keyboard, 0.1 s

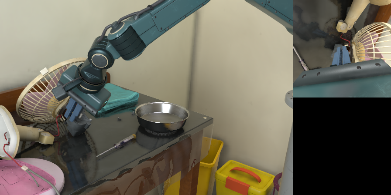R -167 354 810, -40 82 41, -81 -52 25, 5. Camera 426, 1 35 94, 100 -4 0

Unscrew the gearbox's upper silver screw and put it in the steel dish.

> x5
